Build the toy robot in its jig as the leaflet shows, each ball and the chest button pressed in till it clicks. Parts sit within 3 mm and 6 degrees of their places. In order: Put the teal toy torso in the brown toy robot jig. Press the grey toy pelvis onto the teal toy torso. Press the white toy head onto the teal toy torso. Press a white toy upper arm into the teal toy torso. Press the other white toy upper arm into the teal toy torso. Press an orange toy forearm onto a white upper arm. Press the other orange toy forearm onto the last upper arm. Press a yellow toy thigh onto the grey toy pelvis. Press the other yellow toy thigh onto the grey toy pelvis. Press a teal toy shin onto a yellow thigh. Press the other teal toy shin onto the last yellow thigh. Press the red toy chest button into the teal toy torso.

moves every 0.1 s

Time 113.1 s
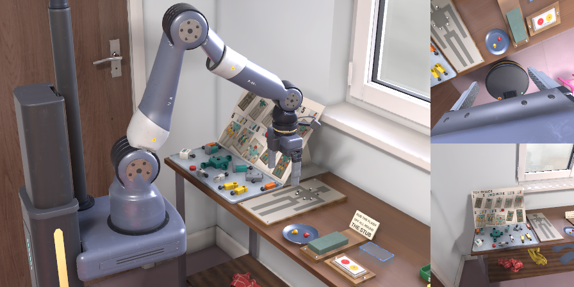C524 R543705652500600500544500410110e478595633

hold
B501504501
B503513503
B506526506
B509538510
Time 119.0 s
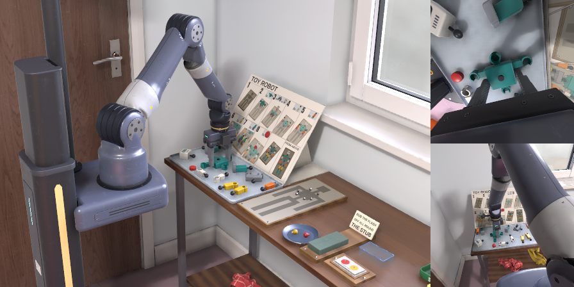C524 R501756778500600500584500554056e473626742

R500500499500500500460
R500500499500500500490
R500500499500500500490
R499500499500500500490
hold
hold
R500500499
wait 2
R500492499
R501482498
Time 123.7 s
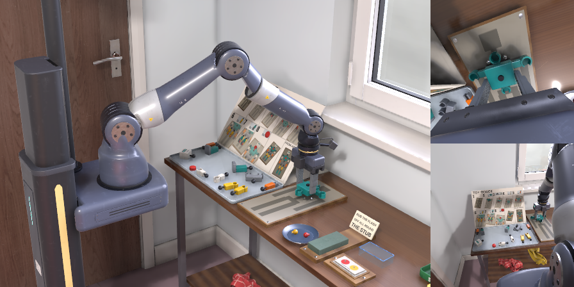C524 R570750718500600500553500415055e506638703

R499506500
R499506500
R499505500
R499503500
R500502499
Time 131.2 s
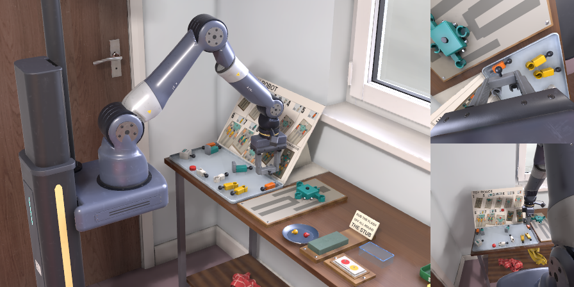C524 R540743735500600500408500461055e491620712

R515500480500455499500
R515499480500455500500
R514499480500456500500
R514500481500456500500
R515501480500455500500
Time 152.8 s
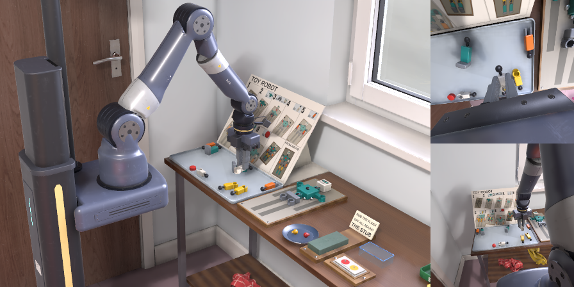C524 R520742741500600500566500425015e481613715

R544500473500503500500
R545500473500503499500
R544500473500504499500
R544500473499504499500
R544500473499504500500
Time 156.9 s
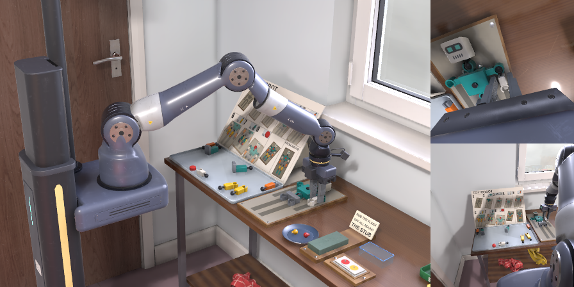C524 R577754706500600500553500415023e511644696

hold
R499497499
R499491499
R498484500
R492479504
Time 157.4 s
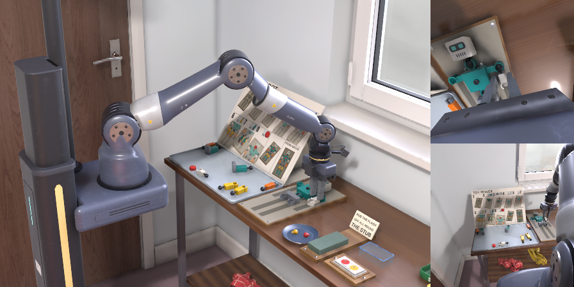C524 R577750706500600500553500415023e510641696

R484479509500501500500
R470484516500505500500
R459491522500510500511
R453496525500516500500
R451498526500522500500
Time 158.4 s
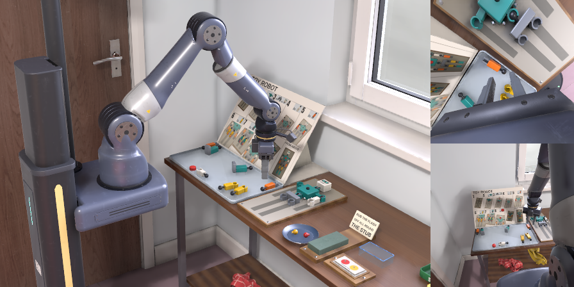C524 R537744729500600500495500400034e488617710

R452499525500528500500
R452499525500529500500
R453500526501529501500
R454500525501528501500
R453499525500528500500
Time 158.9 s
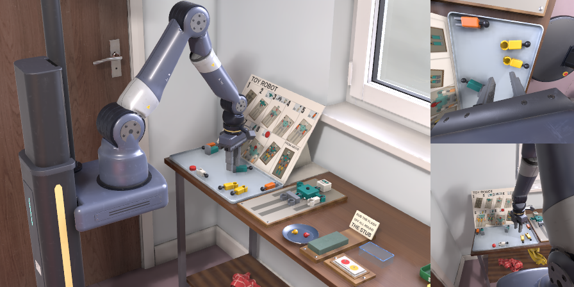C524 R509744745500600500441500419034e476611720

R454500524500526500500
R457502523500523501500
R464504519501518501500
R473506515501511500500
R483508509500505500500
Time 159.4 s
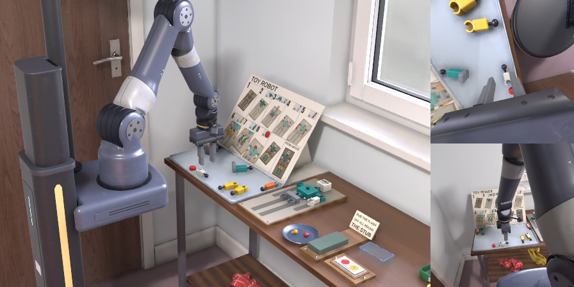C524 R489745756500600500416500445034e465610729

R491507504
R497504501
hold
hold
hold
hold
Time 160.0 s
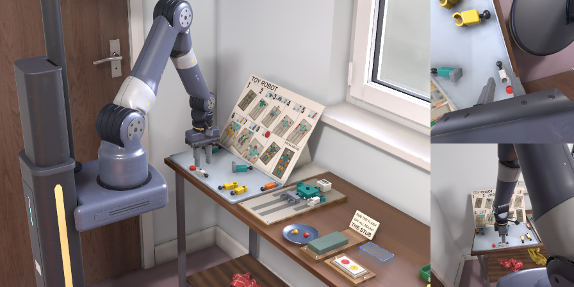C524 R486748759500600500415500448034e465611731

hold
R501500499
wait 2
R500499499
hold
R500500499
R500503499
R500507499
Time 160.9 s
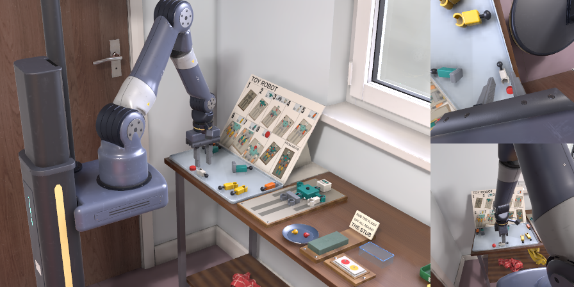C524 R486748758500600500415500448034e465612732

R500511499500501500500
R500513499
R500512499
R500510499
R500507499
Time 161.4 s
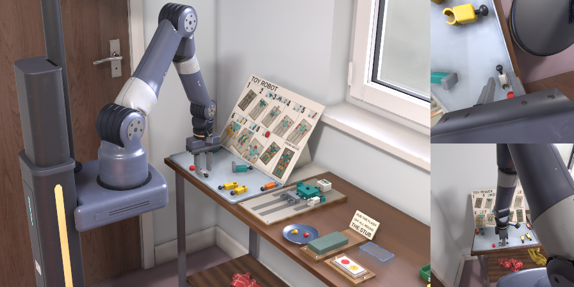C524 R486755758500600500414500448034e468616735

R500503499
hold
hold
R500500499501500500466
hold
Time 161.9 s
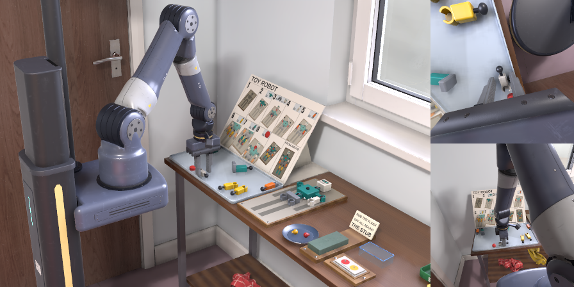C524 R486756758500600500414500448027e469617736

hold
hold
hold
hold
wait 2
R499492499
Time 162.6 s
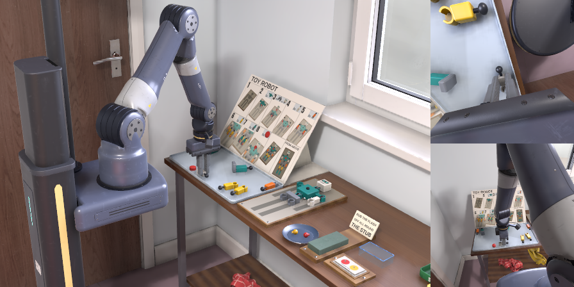C524 R486756758500600500414500448015e469617736

R501482499
R507473497500499500500
R517470493500497500500
R531476488500490500500
R544486483500481500500
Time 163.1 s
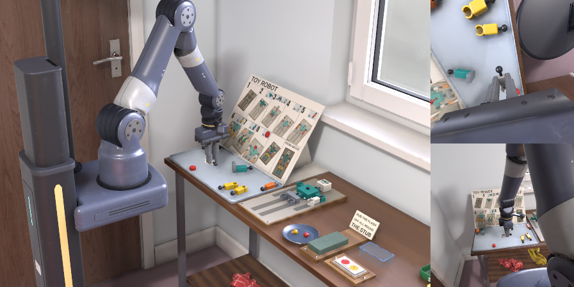C524 R496743754500600501421500439015e467609726

R549494481500473500500
R550498481500468500500
R550500482500466500500
R551500481500465499500
R550500481500465499500
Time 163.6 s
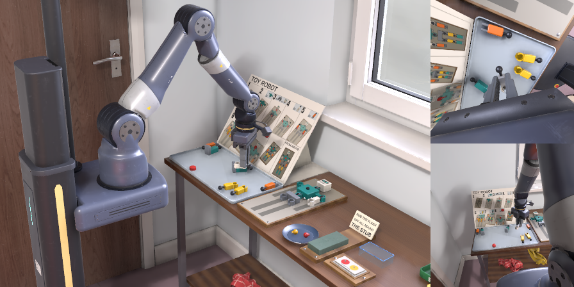C524 R524742744499600501470500405015e481614718

R550500481500465499500
R552500481500464499500
R550499482500465499500
R549501482500466500500
R546503483500469500500
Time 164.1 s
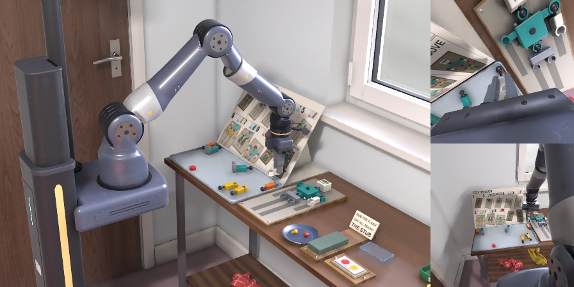C524 R549742735499600500529501404015e494624711

R539506485500476499500
R529508488500483499500
R518509493500491499500
R508508497
R502504499
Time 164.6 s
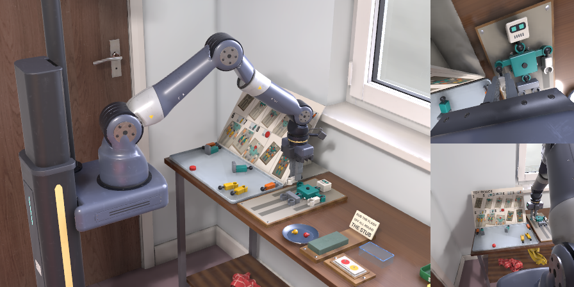C524 R563747729500600500553500415015e502633709

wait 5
R498499500
hold
R499499500
hold
hold
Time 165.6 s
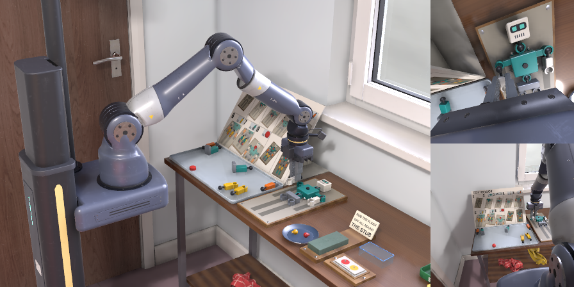C524 R563747730500600500553500415015e502633709

R500504500
R500508500500499500500
R499510500
R499510499
R499509499
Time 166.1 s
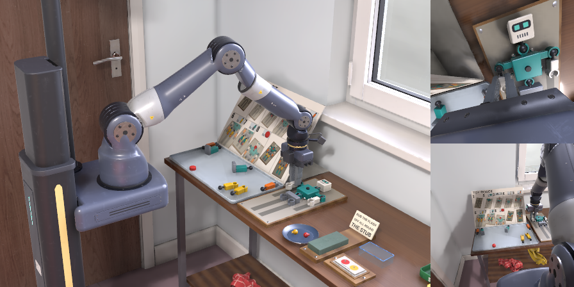C524 R563752730500600500554500416015e503636710

R499508499
R499507499
R499506499
R498508499
R498509499
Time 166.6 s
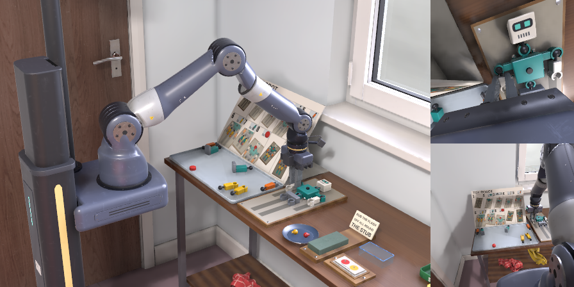C524 R563754730500600500554500416015e504637710

R498509499
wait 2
R498504499
R499500500500500501510
R499499500500500501508
hold
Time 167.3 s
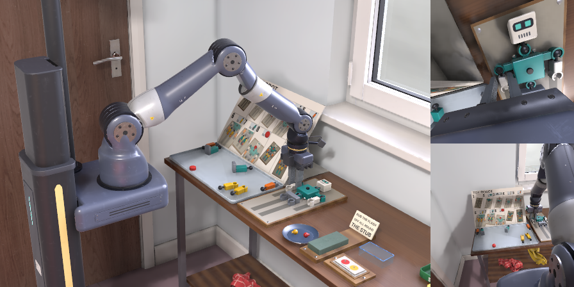C524 R563754730499600500554500416023e504637710

hold
R499497499
R499491499
R498484499
R492479500
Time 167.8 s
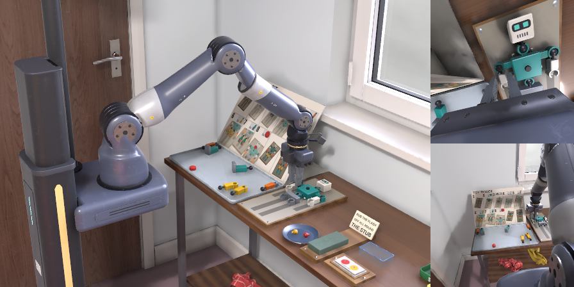C524 R562750730499600500554500416023e503635709

R483478501
R468484503500498500500
R457494504500496500513
R459501503500496500500
R467506502500496500500
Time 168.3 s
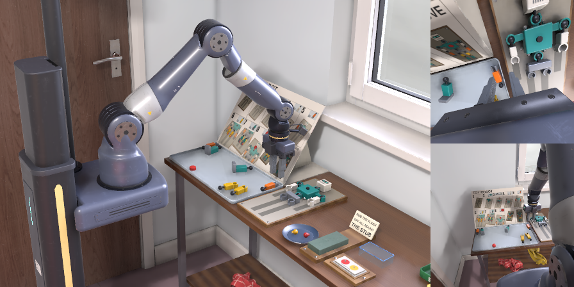C524 R546745732500600500558500418036e494622710

R481508501
R491508500
R497505500
hold
hold
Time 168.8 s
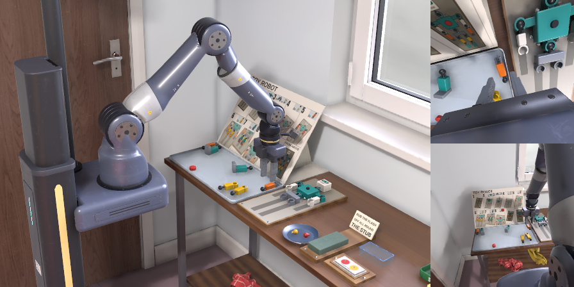C524 R541748732500600500559500419036e493622712

hold
R500503499
R500507500
R500511500
R500513500
R500512500
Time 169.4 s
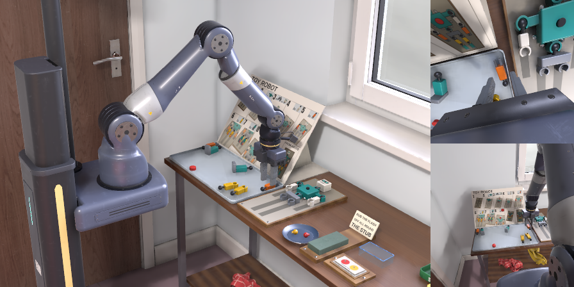C524 R541752732500600500559500419036e495625713

R499509500
R499506500
R499503499
R500501499
hold
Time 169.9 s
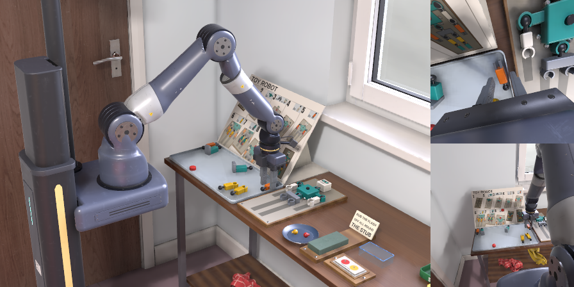C524 R541756732500600500559500419036e496627713

R500499500500500500464
hold
hold
R499500499
hold
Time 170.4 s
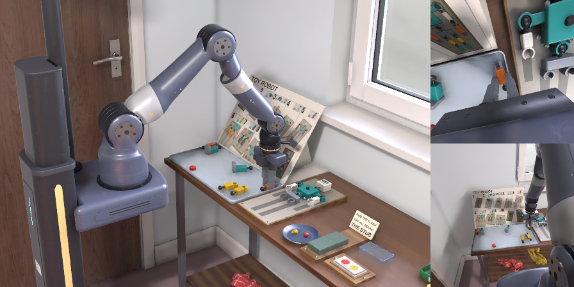C524 R541756732500600500559500419017e496627713

hold
hold
hold
R500492499
R500483499
R503475495
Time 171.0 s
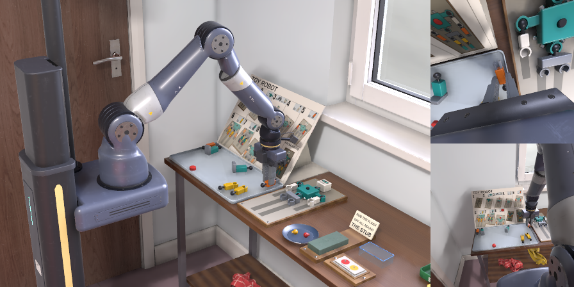C524 R541751732500600500559500419017e495625712

R507472490500503500500
R511477486500509500500
R513487483500517500500
R512494483500526500500
R512495485500535500500
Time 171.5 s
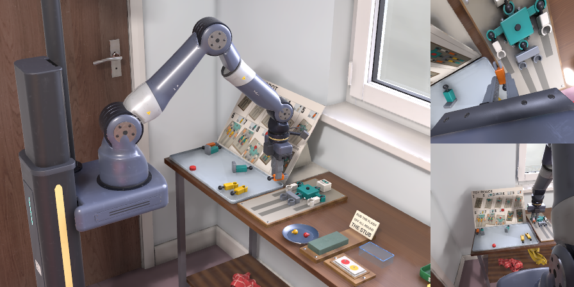C524 R547743725500600500537500407017e493621706

R510497487500541500500
R510498486500545499500
R509499487500545499500
R509500488500545500500
R509500488500546500500
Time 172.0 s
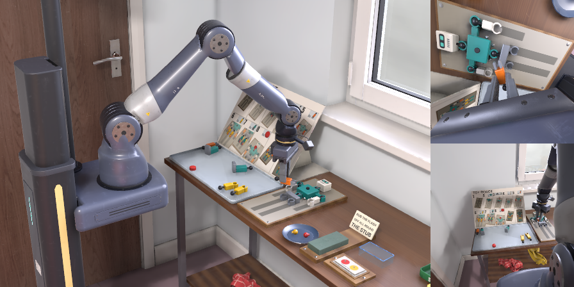C524 R553742717500600501450500414017e496622702

R509499488500545500500
R509499488500547500500
R508500489500546500500
R508500488500545500500
R509500488500545500500
